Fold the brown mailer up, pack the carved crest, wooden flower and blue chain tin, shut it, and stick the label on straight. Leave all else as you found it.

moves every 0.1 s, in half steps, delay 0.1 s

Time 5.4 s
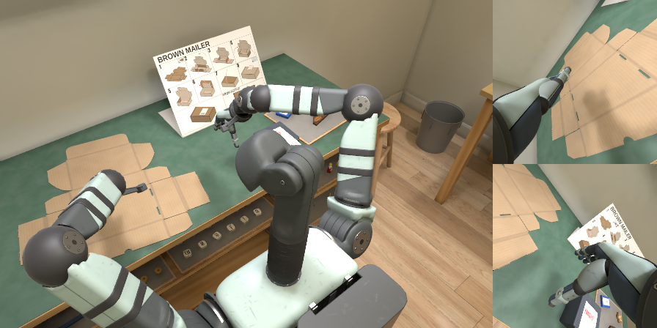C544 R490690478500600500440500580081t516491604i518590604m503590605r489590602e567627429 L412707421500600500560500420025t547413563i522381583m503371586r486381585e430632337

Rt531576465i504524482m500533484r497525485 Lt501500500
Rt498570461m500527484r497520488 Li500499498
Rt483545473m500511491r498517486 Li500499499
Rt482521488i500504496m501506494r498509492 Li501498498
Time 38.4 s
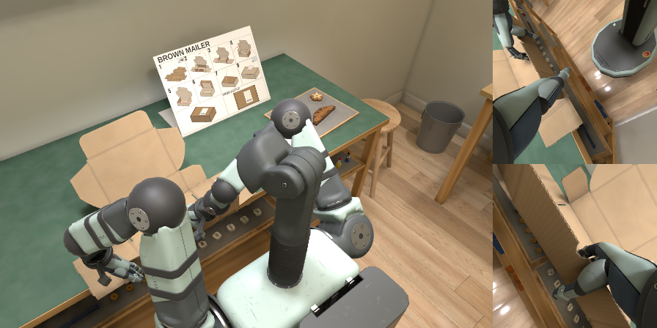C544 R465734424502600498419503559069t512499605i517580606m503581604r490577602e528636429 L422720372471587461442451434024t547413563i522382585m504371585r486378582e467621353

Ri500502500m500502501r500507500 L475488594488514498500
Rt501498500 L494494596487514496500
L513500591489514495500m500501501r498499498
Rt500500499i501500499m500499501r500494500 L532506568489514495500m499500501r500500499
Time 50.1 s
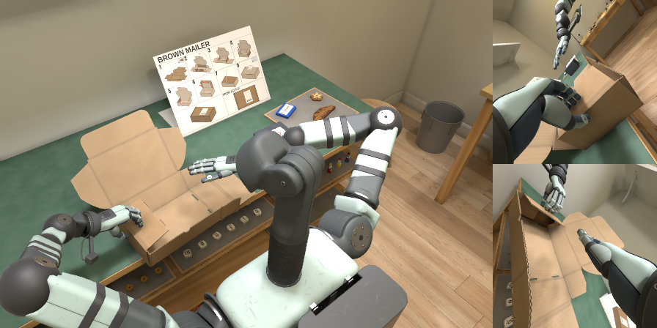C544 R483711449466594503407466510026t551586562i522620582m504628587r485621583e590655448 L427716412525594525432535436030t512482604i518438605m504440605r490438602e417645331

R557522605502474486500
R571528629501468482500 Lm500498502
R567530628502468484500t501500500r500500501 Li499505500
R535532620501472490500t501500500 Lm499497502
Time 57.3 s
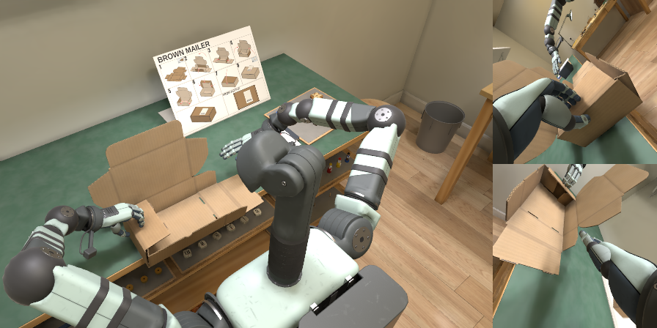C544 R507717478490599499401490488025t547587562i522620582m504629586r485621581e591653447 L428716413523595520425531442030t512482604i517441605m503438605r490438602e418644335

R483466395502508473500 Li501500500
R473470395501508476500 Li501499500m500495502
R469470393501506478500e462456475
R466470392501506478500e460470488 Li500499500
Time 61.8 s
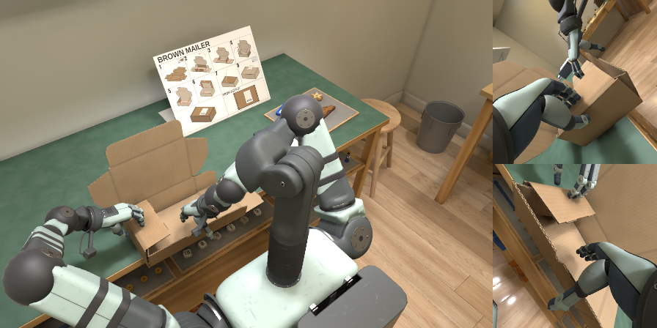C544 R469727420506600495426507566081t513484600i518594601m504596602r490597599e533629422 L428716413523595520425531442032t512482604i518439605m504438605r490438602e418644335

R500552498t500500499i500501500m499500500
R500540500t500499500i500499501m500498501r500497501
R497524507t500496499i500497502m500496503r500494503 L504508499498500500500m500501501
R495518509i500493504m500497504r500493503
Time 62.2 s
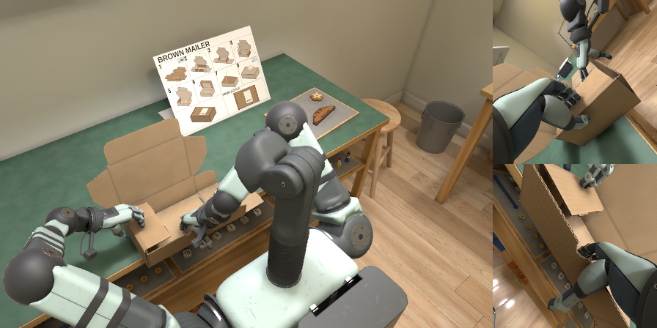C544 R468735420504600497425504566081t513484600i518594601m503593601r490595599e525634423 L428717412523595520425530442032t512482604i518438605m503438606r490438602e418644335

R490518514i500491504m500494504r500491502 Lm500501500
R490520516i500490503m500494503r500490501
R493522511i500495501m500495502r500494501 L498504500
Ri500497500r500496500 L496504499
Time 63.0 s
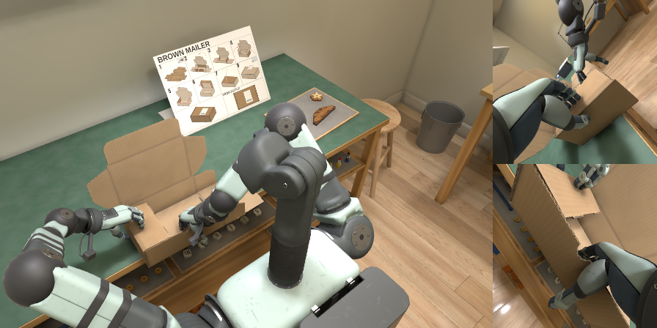C544 R465734422502600499425502566080t513489602i517583606m503579604r490579602e524635423 L428717412523595520425530442033t512482604i518438605m503437606r490438602e418645335

Lm500503499
hold
hold
hold
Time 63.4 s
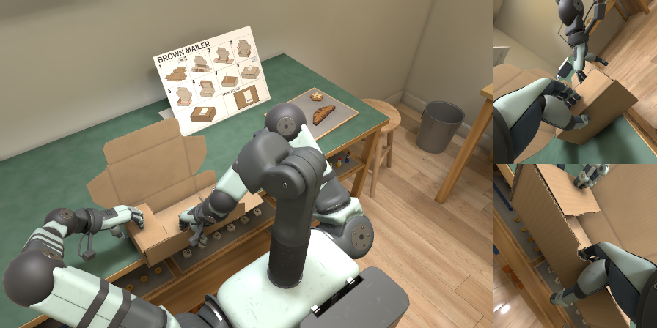C544 R465734422501600499425502566076t513492603i517582606m503579604r490577602e524635423 L427717412523595520425530442032t512482604i518438605m503438605r490438602e418645335

Lm501502500
Lt501499500i500501500r500502500
L502506502499502496500t501497500m500501500
L507506503499504494500t501492499i500504500m500502500
L508508503
L509510505494502503500t500498499i500501500m500501500r500499500
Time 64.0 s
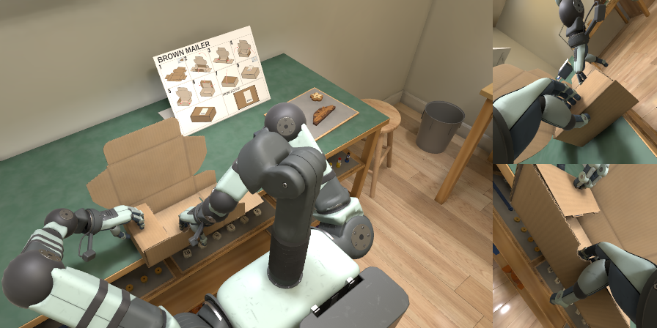C544 R465734422502600499425502566076t513492603i517582606m503579604r490577602e524635423 L428717412525595520425532443028t513480604i518440605m503439605r490439602e417646335

L507514505493500507500t500504500i500498500m500499500
R505520503 L507516503493500507500t500505501m500499501
Lt500505501i500497501m500498501
Li500497501
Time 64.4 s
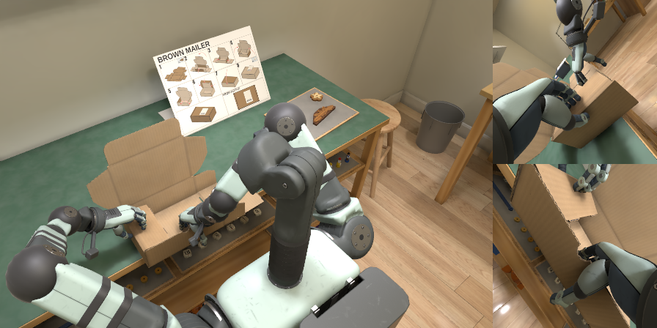C544 R465734422501600499425502566076t513492603i517583606m503579604r490577602e524635423 L429718412522596518423528442028t513480604i518440605m503440604r490439602e419644337

L500512502t500501500i500499500m500497502
Lm501497503
L503516504493500505500t500502500i500498500m501494503r500497500
L507526507488500512500t500501500i500499500m501495504r500499500
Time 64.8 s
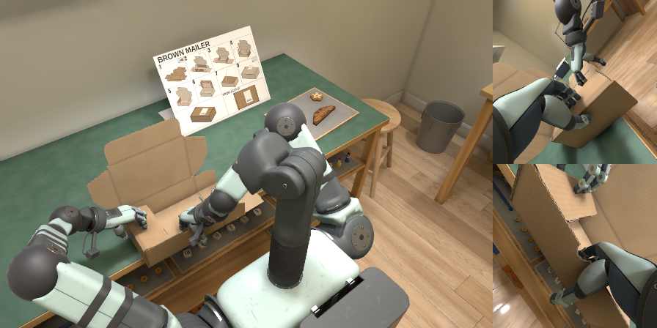C544 R465734422502600499425502566076t513492603i517583606m503579604r490577602e524635423 L429718412522596517423528442032t513483605i518438605m503440603r490438602e419644337

L509536507482500519500t500503500i500498500m500492504r500497500
L509540507481500521500t500501500i500500499m500496503r500499500
L505534505481500523500i500501500
L501534504483500521500t500499500i500499500m500502499r500501500
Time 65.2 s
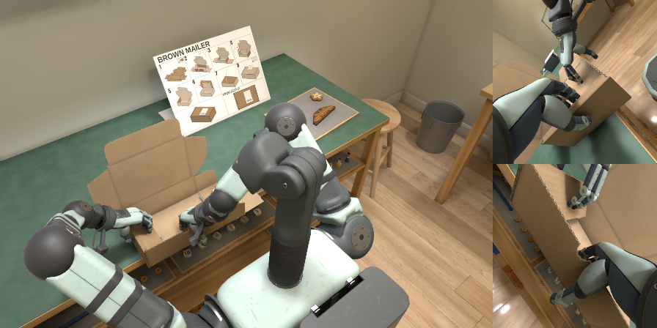C544 R465734422502600499425502566077t513492603i517583606m503579604r490577602e524635423 L431724413509599507421511440040t512486605i518436605m504432607r490436602e424640344

L498528502486500518500t501491499i500504500m500507498
L496522499488500516500
L492516497m500505498r500502499
L489512495t500494499
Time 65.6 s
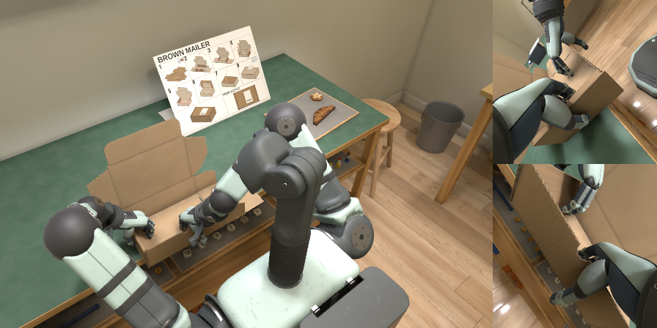C544 R466734422502600499425502566077t513492603i517583606m503580604r490577602e524635423 L430729413497600498420496440032t513482604i518437605m504436606r490436602e430637351

L489510495501500496500t500494499i500504500m500503499
L489506495503500493500r500501500
L489504495i500505499
L492504497500498498500t500496499i500507499m500505499
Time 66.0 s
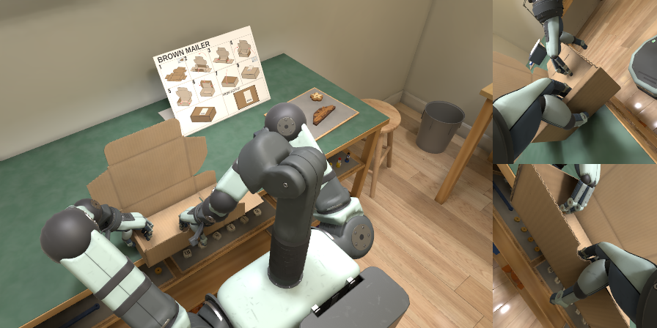C544 R465734422502600499425502566077t513492603i517583606m503580604r490577602e524635423 L429729412499600500420499440029t513477604i518437605m504436605r490437602e429638350

Lt500496499r500502500
Lt500496499i499508499m500506499
L494504499500500500500t500495499i499509499r500503500
Lt500494498i499509498
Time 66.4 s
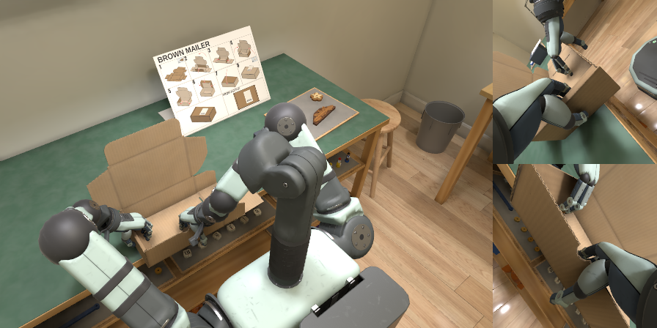C544 R466734422502600499425502566077t513492603i517583606m503580604r490577602e524635423 L429729412500600500420500440027t513476603i518437605m504436605r490437602e428638350

Lt500491498i500512498m500509499r500504499
Lt500490497i500513497m500509498r500504499
Lt501489497i500513497m500509498r500504499
Lt501488497i500513497
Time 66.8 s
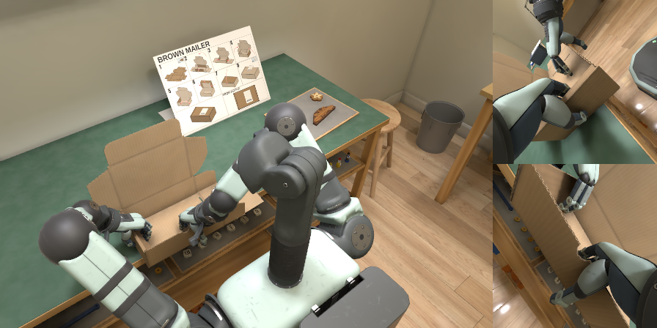C544 R465734422502600499425502566077t513492603i517583606m503580604r490577602e524635423 L429729412500600500420500440024t513475603i518439605m503438606r489439602e428639350

Lt501487497m500508498r500504499
L496502501t501486496i499513497
L498502502t501486495i499514496m500509497
L501502504t501483494i499516496m500511497
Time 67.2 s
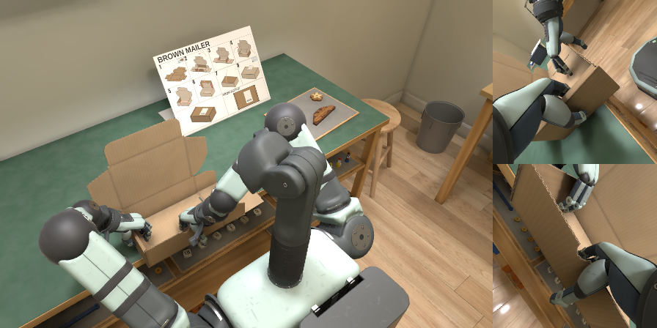C544 R465734422502600499425502566077t513492603i517583606m503580604r490577602e524635423 L429729412500600500420500440022t513474603i517440605m503439606r489440602e428639350

L503502506t501482493
Lt502480493i500516496
Lt502477491i500515495r501503500
L501502504
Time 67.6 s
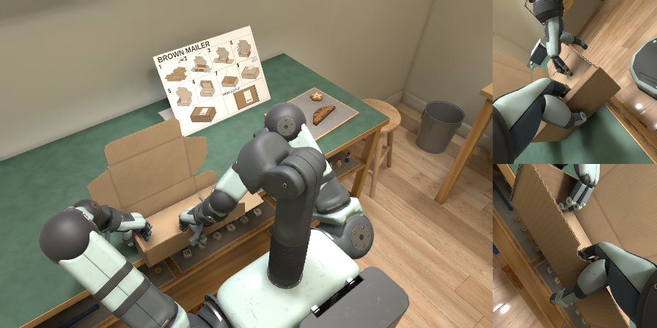C544 R465734422502600499425502566077t513492603i517583606m503579604r490577602e524635423 L429729412500600500420500440022t512476604i517443605m503441605r489441601e429638350

Lt502475490i499516495
Lt502474489r500503500
hold
Lt503472488i500517494m501509497r500504499
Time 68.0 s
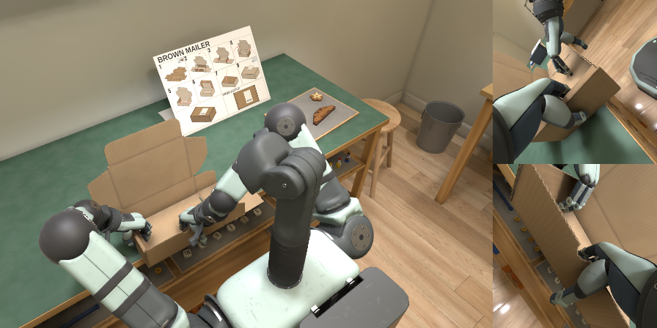C544 R465734422502600499425502566077t513492603i517583606m503579604r490577602e524635423 L429729412500600500420500440021t512475603i517443605m503442605r490442602e429638350

hold
L501502504
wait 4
Lt501484495i500510497m500505499r500502500
Lt500498500i500501500m500501500r500501500
Lt500501500i500499500m500499500r500499500
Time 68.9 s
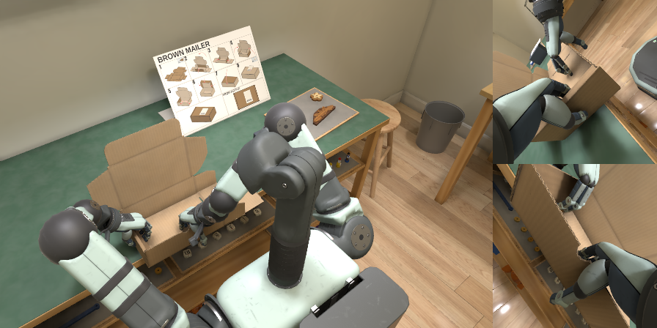C544 R465734422502600499425502566077t513492603i517583606m503579604r490577602e524635423 L429729412500600500420500440020t512475604i518443605m504442605r490443602e429638350

L500502502
Lt500499499i500500499m500499499r500499500
Lt500499500i500499500r500499500
Lt500501500i500498500m500497500r500497500
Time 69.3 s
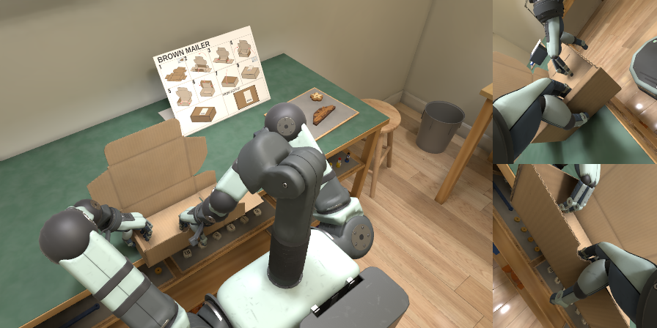C544 R465734422502600499425502566077t513492603i517583606m503579604r490577602e524635423 L430729412500600500420500440026t513479604i518441605m504440606r490441602e429638350

Li500498500r500496500
L498504502503500493500t500501499
L496508501512500482500r500499500
L496512499520500473500r500501500
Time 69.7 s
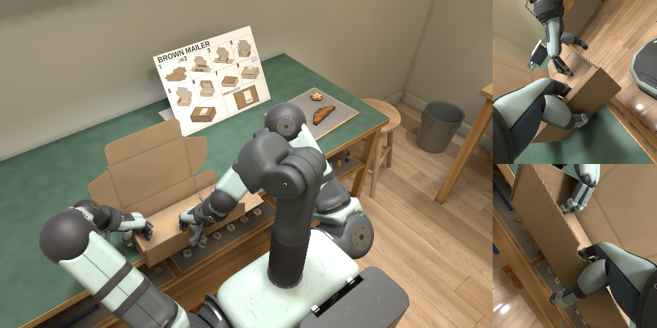C544 R465734422502600499425502566077t513492603i517583606m503580604r490577602e524635423 L430730412501600501420502440030t512480604i518438605m504437606r490437602e428639350

L494514499522500471500r500502500
L494514499517500475500t500500501m500501499
L496516501508500487500t501495500i499503500m500503499r500501500
L500516502503500495500t501491499i499505499m500504499
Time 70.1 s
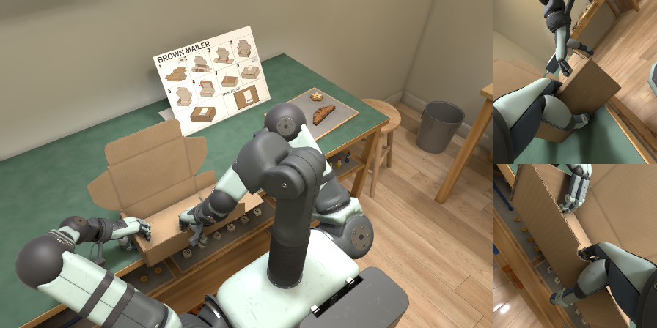C544 R465734422502600499425502566077t513492603i517583606m503579604r490577602e524635423 L429732412520597515423525442031t512480603i518438605m504437605r490438602e417649344

L501518504i500505499
L500520502t500494499
L500522502t500497500i500501500
L503520504496498503500t500499500
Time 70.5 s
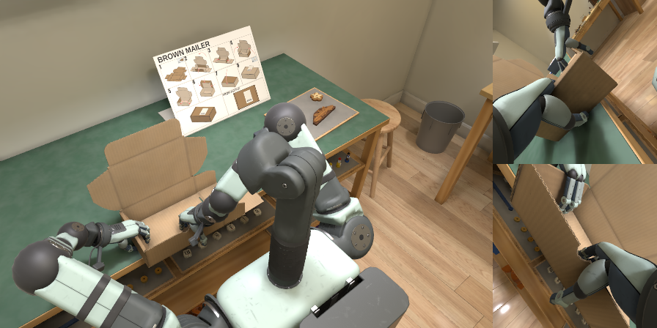C544 R465734422502600499425502566077t513492603i517583606m503580604r490577602e524635423 L429734412522596517423528443025t513477603i518440604m504440605r490438602e415651344

L503514504493498507500t500501501i500499501m500500501
L503506504489500510500t500502501
L505498505489500510500
L505490505490500512500t500502500
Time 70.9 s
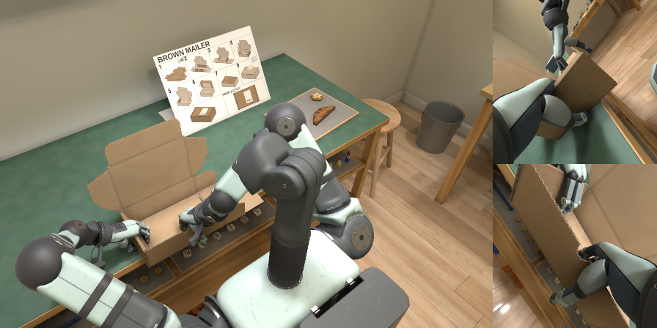C544 R465734422502600499425502566077t513492603i517583606m503580604r490577602e524635423 L429734412518597514422523441027t513478604i518439605m504439606r490438602e417649345

L503486504490500514500t500502500i500499500m500500499
L500484502492500511500
hold
Lt500503500i500501500
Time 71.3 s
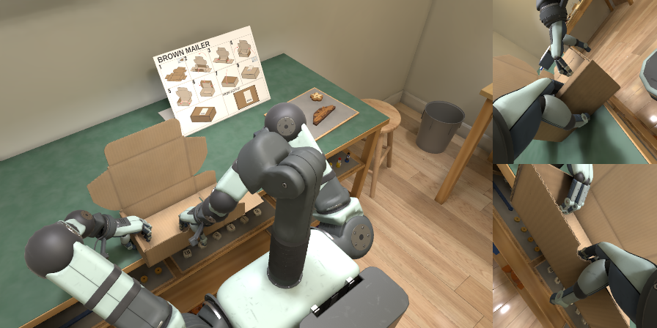C544 R465734422502600499425502566077t513492603i517583606m503579604r490577602e524635423 L429731412510599507421513440030t513480604i518438605m504438605r490438602e422643347

Lm499501500
Lt500498500i500503500m499500500r499500500
Lt500496500i500501500
hold
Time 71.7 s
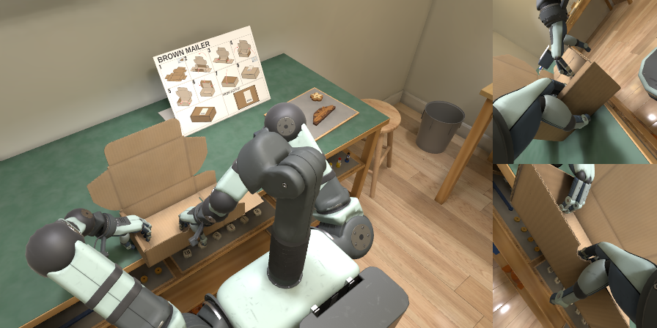C544 R465734422502600499425502566077t513492603i517583606m503579604r490577602e524635423 L429731412510599507421512440032t513482604i518438605m503437605r490438602e423643347

Lt500497500
Lt500497500r501500500
hold
Lt500497499i500504499m500502499
Lt501485496i499511498m501506499r500502500
Lt503473489i499518495m501509497r500504499
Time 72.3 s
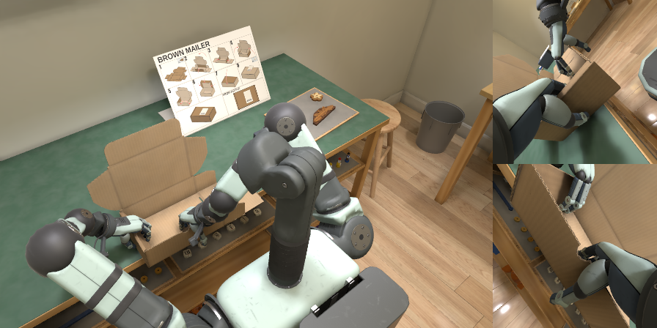C544 R465734422502600499425502566077t513492603i517583606m503579604r490577602e524635423 L429731412510599507421512440028t513477604i518438605m503437605r490438602e423643347

Lt503470487i499518495m501509498r500504499
Lt504471486i500516495m500507498r500504499
Lm500505499r500503500
Lt504475487m500504499
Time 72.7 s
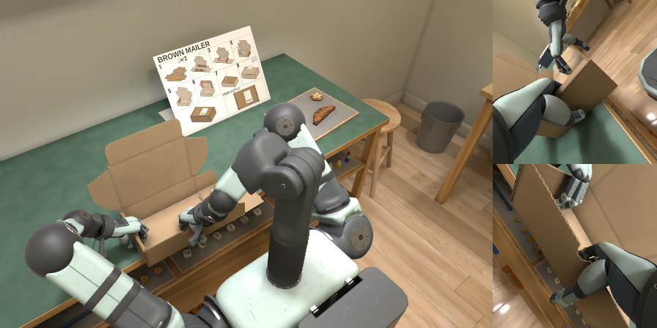C544 R465734422502600499425502566077t513492603i517583606m503579604r490577602e524634423 L428732411510599506421512439009t513469602i517450603m504447603r490442601e423643347

Lt504475488i499510497m500503500r500502500
Lr500503500
hold
L507496505t504474487i500510496m500502499
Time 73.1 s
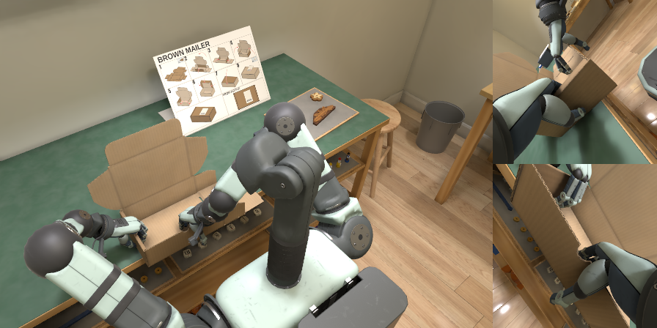C544 R465734422502600499425502566077t513492603i517583606m503579604r490577602e524634423 L428731412509599506421511439006t513468602i517451604m504449603r490444601e423643347

L505496503r500503500
L504496501t504475487m500503499
L504496501
Lt504474487i500513495m500506498r500503500
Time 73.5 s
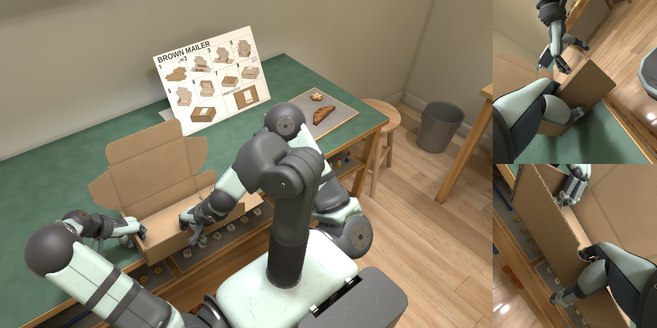C544 R465734423502600499425502566077t513492603i517583606m503579604r490577602e524635423 L427731411510599507421512440005t512467602i517451604m504449603r490448601e422643347

hold
Li500514495m500507498r500503499
Li500514494m500507497r500504499
hold
hold
L500500502500500500500
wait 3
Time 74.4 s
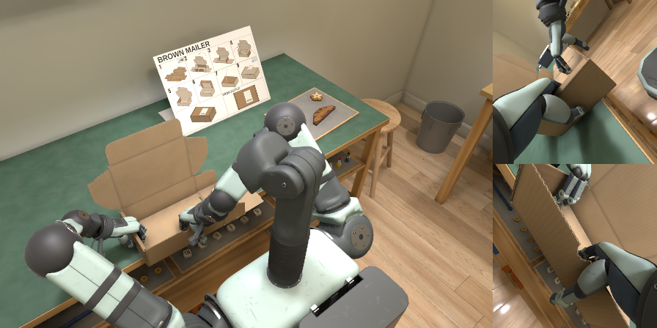C544 R465734423502600499425502566077t513492603i517583606m503580604r490577602e524635423 L427731411510599507421512440005t513467603i518450605m503449604r489449602e422643347

Lt503482492i499509497m500505498r500503499
Lt501496499i500502500m500501500r500501500
Lt500501500i500499500m500499500r500499500
hold
Lt500500499i500499499r500499500
Lm500499500r500499500
Lr500499500
L502500500503500495500
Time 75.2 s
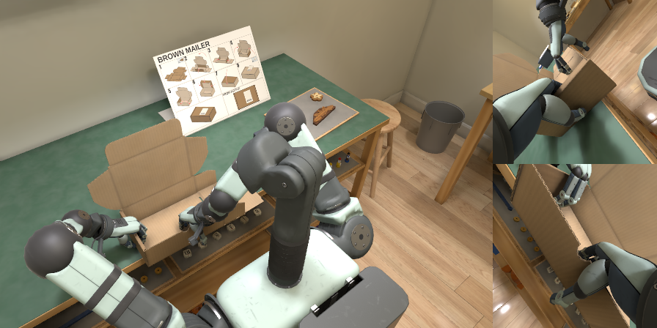C544 R465734423502600499425502566077t513492603i517583606m503580604r490577602e524635423 L427731411510599507421512440009t512469603i519449604m503448604r489447602e422643347

L502500500505500493500t500499500
L500500500505500491500t501502501i499498501m500498501r500502500
L500504500505500493500t501498500i499500500m500499501r500504500
L500510500t502493498i499503499m500501500
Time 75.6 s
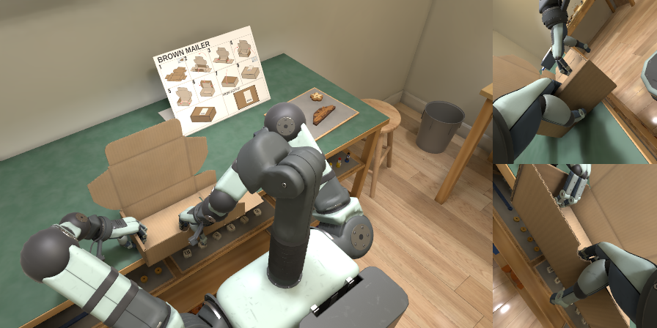C544 R465734423502600499425502566077t513492603i517583606m503580604r490577602e524635423 L428731411514599510421517440011t512470603i518448605m503447604r489446602e420645345

L500518500t501494498r501502499
L500520500r501503499
L500520502t500497499i500501500
L500522502r500501500
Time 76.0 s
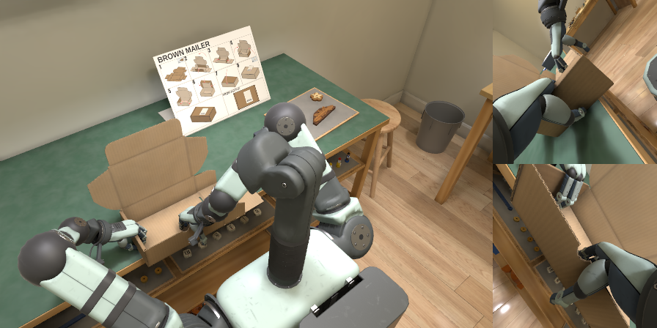C544 R465734422502600499425502566077t513492603i517583606m503580604r490577602e524635423 L427734411515598511422519441008t513468603i518449604m503447604r490448602e419647345

L500526502
hold
L500526500496500499500
Lt500498499m500499500
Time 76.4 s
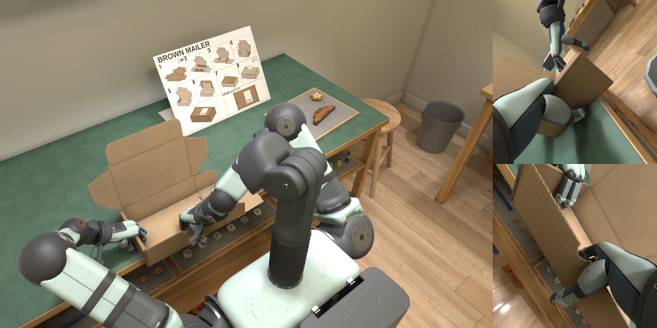C544 R465734422502600499425502566077t513492603i517583606m503580604r490577602e524635423 L428734411515598513422520441008t513469603i518449604m503447604r490449602e418648346

Lt500498500i500500501
hold
L500532500t500496500i500501500
L500536500t500497499i500500499
Lt500498500m500500501
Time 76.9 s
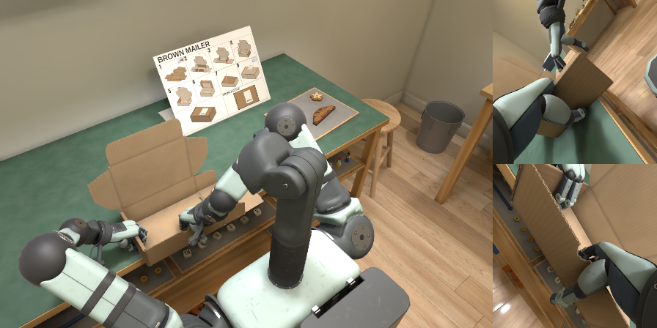C544 R465734422502600499425502566077t513492603i517583606m503580604r490577602e524635423 L428734411516598513421520442010t513470604i518449605m503447604r490449602e418648346

Lt500499500i500499500
Li500499501
Lt500501500i500498501
L497504505500500500500
hold
Lt500501500r500498500
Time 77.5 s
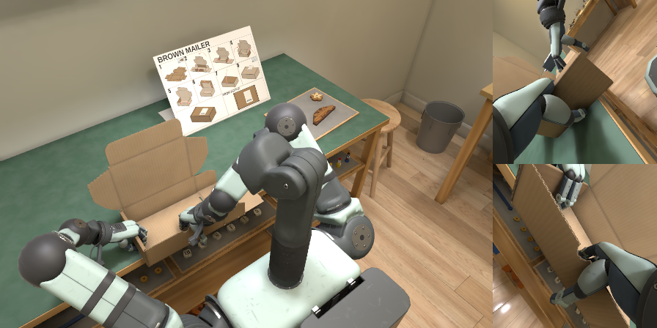C544 R465734422502600499425502566077t513492603i517583606m503580604r490577602e524635423 L428734411516598513421521442012t513471604i518447605m503446605r490449602e418648345

L500506502t500499500i500501500r500501500
Lr500501500
L500500502500500500500t500498500r500501500
Lr500502499
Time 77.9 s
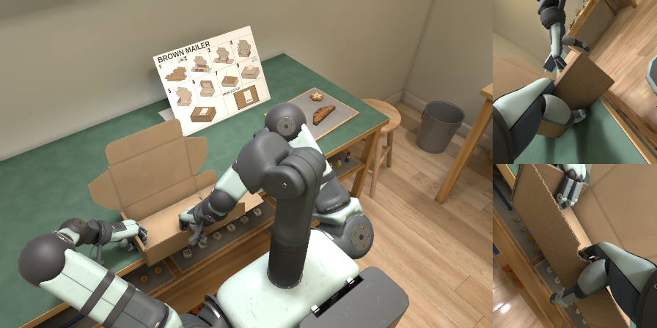C544 R465734422502600499425502566077t513492603i517583606m503580604r490577602e524635423 L428734412516598514421521442013t513472604i518447605m503446605r490447603e418648345

hold
hold
Lr500501500
Lt500501500i500498500m500499500r500499500
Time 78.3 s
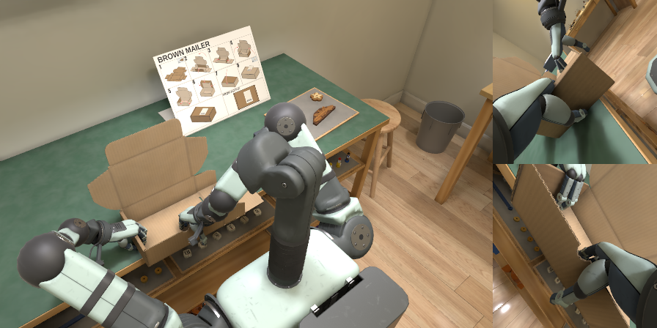C544 R465734422502600499425502566077t513492603i517583606m503580604r490577602e524635423 L428734412516598514421521442012t513472604i518448605m503446605r489448602e418648345

Lt500506500i500495500m500496500r500495500
Lt500508500i500494500m500495500r500494500
Lr500495499
Lr500497499
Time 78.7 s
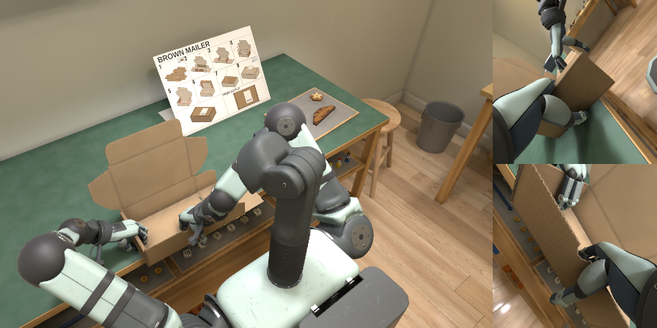C544 R465734422502600499425502566077t513492603i517583606m503580604r490577602e524635423 L428734412516598514421521442023t513477604i518443605m503442605r489442603e418648345

hold
hold
L500506502498500500500r500501500
L500514500492498503500
L502516498491498505500m501501500
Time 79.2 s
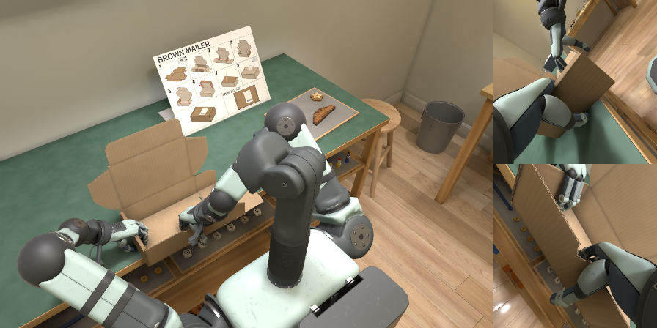C544 R465734422502600499425502566077t513492603i517583606m503580604r490577602e524635423 L428734412516598514421521442026t513480604i518441605m503441605r489440602e418648345

L502508498491498505500
L502498498491500505500t501502501
L502490502493500505500
L502484502495500505500
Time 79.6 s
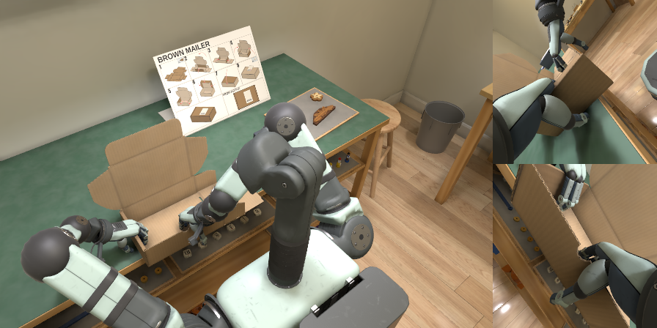C544 R465734422502600499425502566077t513492603i517583606m503580604r490577602e524635423 L427734411512599509421515440026t512480604i518441605m504441605r489441602e420646347

L502488502m499501500
L500496500500500502500
Lr500501501
Lt500496500i500503500r500500501
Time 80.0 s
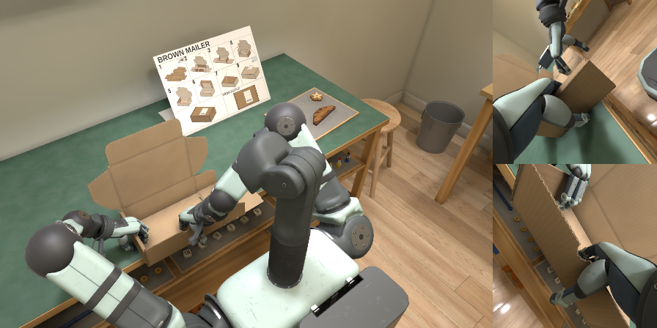C544 R465734422502600499425502566077t513492603i517583606m503580604r490577602e524635423 L428731411510599507421512440027t513480605i518441605m503441606r489441602e422643347

L500500502t500493500i500505500
Li500503500r500500499
Lt500494500i500499500
Lt500494500i500499500
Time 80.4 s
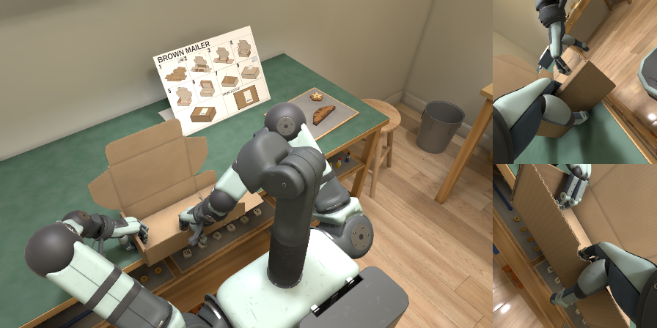C544 R465734422502600499425502566077t513492603i517583606m503580604r490577602e524635423 L428731411510599507421512440021t513475605i518443606m503441606r489441603e422643347

Lt500494500
Lt500494500
Lt500496499i500503499m500501499
Lt501486494i500510497m501506498r500501500
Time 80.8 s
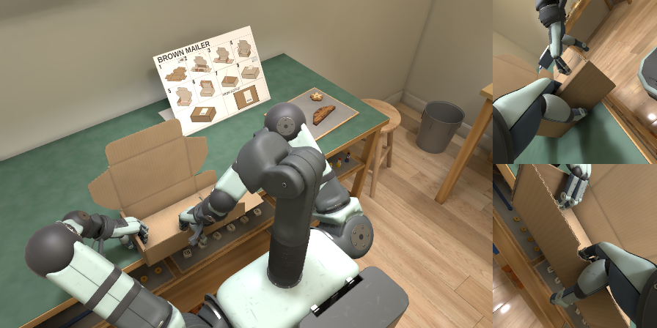C544 R465734422502600499425502566077t513492603i517583606m503580604r490577602e524635423 L428731411510599507421512440016t513470605i518441606m503441606r489440602e422643347

Lt503475487i499517495m501509497r500503500
Lt504469482i499519493m501511496r501504499
Li499514495m500507498r501504499
Lt504473485r500504499
